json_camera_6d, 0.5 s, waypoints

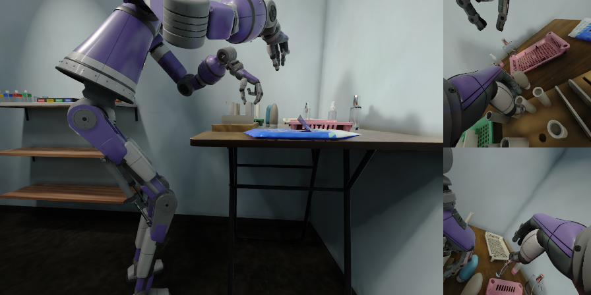R 223 -324 778, 33 73 60, 47 -68 56, 24, tips 15 27 125, 23 66 125, 6 67 126, -10 40 66. L 124 -201 863, 0 99 16, -99 -2 14, 27, tips 15 -27 125, 24 -68 126, 7 -69 125, -10 -40 66. Base. Camera 806, 0 -99 -16
{"right": {"position": [0.223, -0.324, 0.778], "rotation": [-0.815, -0.094, 0.572, 0.474, -0.676, 0.564], "gripper": 0.024, "thumb": [0.015, 0.027, 0.125], "index": [0.023, 0.066, 0.125], "middle": [0.006, 0.067, 0.126], "ring": [-0.010, 0.040, 0.066]}, "left": {"position": [0.124, -0.201, 0.863], "rotation": [-0.141, 0.156, -0.978, -0.990, -0.023, 0.139], "gripper": 0.027, "thumb": [0.015, -0.027, 0.125], "index": [0.024, -0.068, 0.126], "middle": [0.007, -0.069, 0.125], "ring": [-0.010, -0.040, 0.066]}, "base": [0.000, 0.000, 0.000]}

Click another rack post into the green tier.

{"right": {"position": [0.222, -0.324, 0.778], "rotation": [-0.815, -0.094, 0.572, 0.474, -0.676, 0.564], "gripper": 0.024, "thumb": [0.015, 0.027, 0.125], "index": [0.023, 0.066, 0.125], "middle": [0.006, 0.067, 0.126], "ring": [-0.010, 0.040, 0.066]}, "left": {"position": [0.123, -0.186, 0.865], "rotation": [-0.142, 0.154, -0.978, -0.990, -0.022, 0.140], "gripper": 0.002, "thumb": [0.015, -0.033, 0.125], "index": [0.024, -0.059, 0.126], "middle": [0.007, -0.061, 0.125], "ring": [-0.010, -0.040, 0.066]}, "base": [0.000, 0.000, 0.000]}
